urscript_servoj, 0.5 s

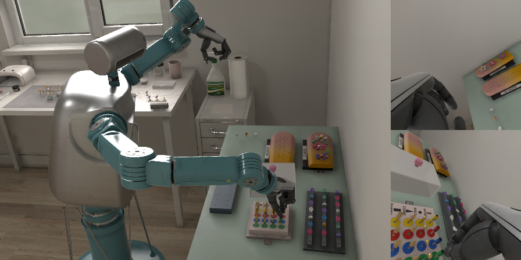R joints -46 108 56 69 126 -54 -43, 600 -509 83, 5 2 -100, 88 47 6, 0, tips 15 41 125, 17 52 125, 7 44 69. L joints 129 21 -60 96 78 -115 69, 515 83 336, 0 0 -100, -100 0 0, 7, tips 18 -31 106, 18 -63 108, 7 -43 74. Torso joints 150. Base. Camera 338 -1524 879, 4 89 -45, 99 -9 -9
servoj([-0.7942, 1.8799, 0.9768, 1.2111, 2.2070, -0.9393, -0.7534]) # right
rq_move(255) # right
set_thumb([0.015, 0.041, 0.125]) # right
set_index([0.017, 0.052, 0.125]) # right
set_middle([0.007, 0.044, 0.069]) # right
servoj([2.2481, 0.3683, -1.0457, 1.6823, 1.3579, -2.0106, 1.1995]) # left
rq_move(235) # left
set_thumb([0.018, -0.031, 0.106]) # left
set_index([0.018, -0.063, 0.108]) # left
set_middle([0.007, -0.043, 0.074]) # left
set_torso([0.150])
set_base([0.000, 0.000, 0.0000])

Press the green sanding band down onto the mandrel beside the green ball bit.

servoj([-0.8153, 1.8755, 0.9717, 1.2173, 2.2176, -0.9138, -0.7668]) # right
set_thumb([0.015, 0.044, 0.123]) # right
set_index([0.017, 0.048, 0.124]) # right
set_thumb([0.017, -0.030, 0.106]) # left
set_middle([0.007, -0.043, 0.073]) # left
set_base([0.000, 0.000, -0.0003])
